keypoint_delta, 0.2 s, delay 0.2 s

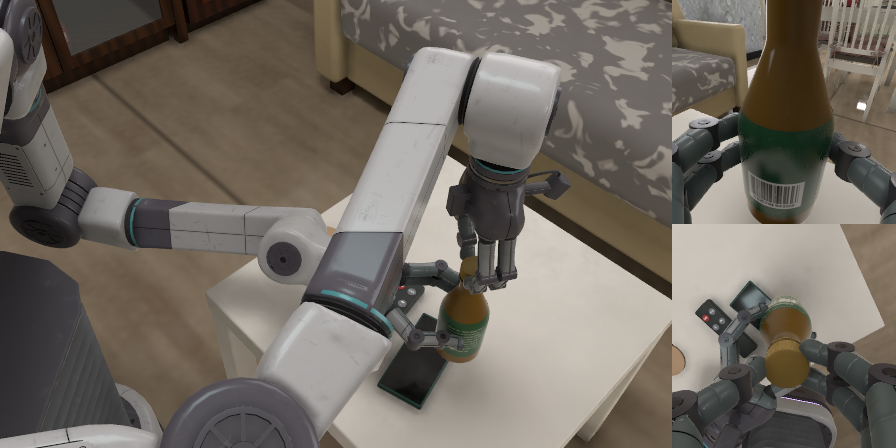R 161 601 478, 0 100 0, 24 0 -97, 21, tips 0 -19 144, 12 19 146, -12 19 146. L 159 710 479, 93 18 -33, -34 1 -94, 53, tips 0 36 145, 12 -35 146, -12 -34 147. Camera 1327, 0 74 67, 100 0 0

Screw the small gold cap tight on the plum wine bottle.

R500499500506500485495500513t500526487i500480492m500478491 L500499499506501517494501489t500470490i500526493m500527492
